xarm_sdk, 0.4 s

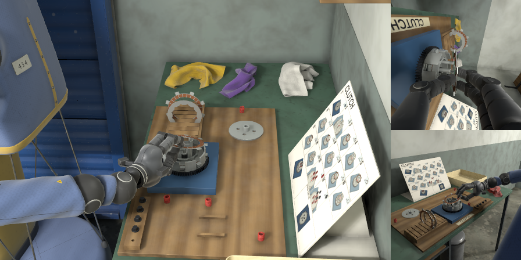R 645 -151 927, 20 96 -19, 3 19 98, 0, tips 0 -10 176, 15 10 178, -15 10 178. Base. Camera 1049 -1318 1805, -23 80 -56, 96 26 -3
arm.set_servo_cartesian([644.8, -150.7, 926.5, 101.1, 0.3, 168.1])
arm.set_gripper_position(0)
arm.move_thumb(0.0, -9.8, 175.7)
arm.move_index(15.2, 9.6, 178.1)
arm.move_middle(-15.2, 9.9, 177.9)
base.move(0.0, 0.0, 0.0)

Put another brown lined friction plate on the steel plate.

arm.set_servo_cartesian([644.0, -151.6, 919.3, 101.0, 0.3, 168.4])
arm.move_thumb(0.0, 4.2, 169.2)
arm.move_index(15.2, -4.3, 172.1)
arm.move_middle(-15.2, -3.6, 171.9)
